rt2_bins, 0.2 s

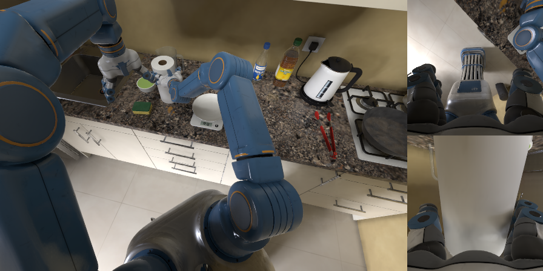R 753 -258 182, 97 -11 -20, 11 99 0, 115, tips 0 -72 116, 15 70 117, -15 71 117. L 513 -62 380, 0 0 -100, 0 -100 0, 115, tips 0 72 116, 15 -71 117, -15 -71 117. Camera 39 -36 759, 45 -28 -85, -53 -85 0

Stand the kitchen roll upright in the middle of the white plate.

0 128 128 128 128 128 128 0 128 131 128 128 125 128 128 128 128 128 128 128 128 128 128 0 128 128 128 128 128 128 128 128 128
